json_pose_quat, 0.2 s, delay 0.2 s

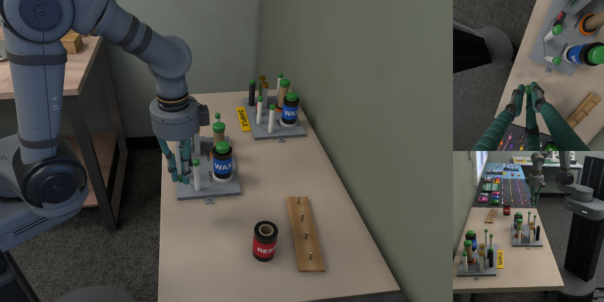R 346 -185 145, 1 0 -100, 86 51 0, 17. Base. Camera 11 -723 718, 52 58 -62, 75 -66 0
{"arm": {"position": [0.346, -0.185, 0.145], "rotation": [0.003, 0.494, 0.869, -0.001], "gripper": 0.017}, "base": [0.000, 0.000, 0.000]}

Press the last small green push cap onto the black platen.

{"arm": {"position": [0.406, -0.100, 0.156], "rotation": [-0.001, 0.494, 0.869, 0.000], "gripper": 0.008}}
